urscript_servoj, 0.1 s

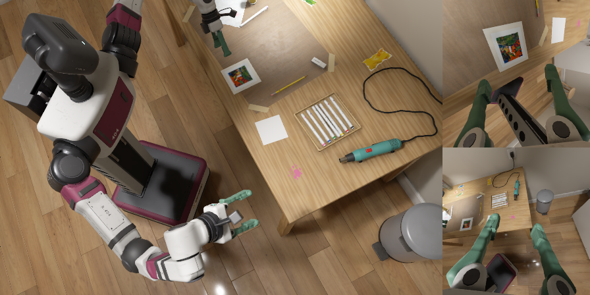R joints 60 40 80 -107 93 8, 568 -153 1199, 50 61 -61, 47 -78 -41, 60. L joints -51 86 91 -34 38 -14, 260 464 892, 39 -39 -83, 60 -58 55, 100. Torso joints 769. Camera 643 -309 2147, -19 29 -94, 94 32 -9
servoj([1.0447, 0.6995, 1.4005, -1.8722, 1.6230, 0.1443]) # right
rq_move(101) # right
servoj([-0.8865, 1.5006, 1.5950, -0.5888, 0.6608, -0.2419]) # left
rq_move(0) # left
set_torso([0.769])

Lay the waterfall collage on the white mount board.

halt
